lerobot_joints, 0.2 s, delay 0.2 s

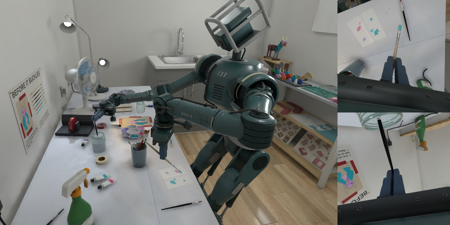R joints 51 23 -36 48 -56 52 -86, 688 -130 190, 49 86 -11, -87 50 1, 3. L joints 95 59 -95 113 93 -88 -156, 417 250 200, -1 0 -100, 50 87 0, 7. Torso joints 368. Base. Camera 572 908 685, -23 -88 -42, -97 23 3
{"right_j1.pos": 51.4, "right_j2.pos": 22.9, "right_j3.pos": -36.1, "right_j4.pos": 47.7, "right_j5.pos": -55.7, "right_j6.pos": 52.2, "right_j7.pos": -86.3, "right_grip.pos": 3, "left_j1.pos": 95.2, "left_j2.pos": 58.5, "left_j3.pos": -95.4, "left_j4.pos": 113.1, "left_j5.pos": 92.5, "left_j6.pos": -88.2, "left_j7.pos": -155.7, "left_grip.pos": 6, "t1.pos": 368.5, "forward.pos": 0.0, "left.pos": 0.0, "turn_left.pos": 0.0}

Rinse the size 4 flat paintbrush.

{"right_j1.pos": 51.7, "right_j2.pos": 21.6, "right_j3.pos": -36.5, "right_j4.pos": 47.3, "right_j5.pos": -56.1, "right_j6.pos": 51.3, "right_j7.pos": -86.4, "right_grip.pos": 0, "left_j1.pos": 95.2, "left_j2.pos": 58.5, "left_j3.pos": -95.4, "left_j4.pos": 113.2, "left_j5.pos": 92.5, "left_j6.pos": -88.2, "left_j7.pos": -155.7, "left_grip.pos": 0, "t1.pos": 368.5, "forward.pos": 0.0, "left.pos": 0.0, "turn_left.pos": 0.0}
